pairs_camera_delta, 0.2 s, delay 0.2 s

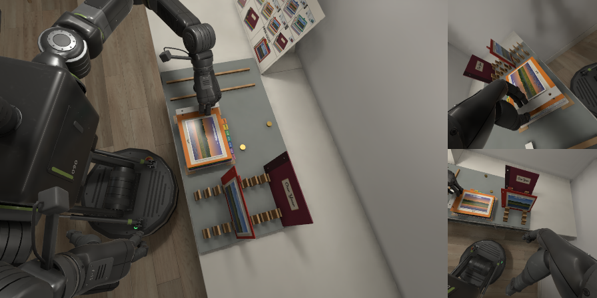R -222 169 439, -49 3 87, 85 25 46, 96, tips 15 -12 123, 23 106 124, 6 106 125, -10 40 66, -22 39 60. L -75 -146 789, -11 31 94, -28 -92 27, 16, tips 15 -31 125, 23 -62 125, 6 -62 125, -11 -42 57, -22 -42 51. Base. Camera 1592, 9 -32 -94

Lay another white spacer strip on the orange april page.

R: position x=+0 y=+0 z=+0 thumb thumb_x=+0 thumb_y=+0 thumb_z=+0 middle middle_x=+0 middle_y=+0 middle_z=+0 ring ring_x=+0 ring_y=+0 ring_z=+1 little little_x=+1 little_y=+0 little_z=+0 | L: position x=+0 y=+1 z=+2 rotation rx=+0.3 ry=-0.4 rz=-0.3 grip=-15 thumb thumb_x=+0 thumb_y=-8 thumb_z=-2 index index_x=-1 index_y=+4 index_z=-1 middle middle_x=+0 middle_y=+4 middle_z=-1 ring ring_x=+0 ring_y=+0 ring_z=+0 little little_x=+1 little_y=+1 little_z=+1 | base forward=+0 left=+0 turn_left=+0.0
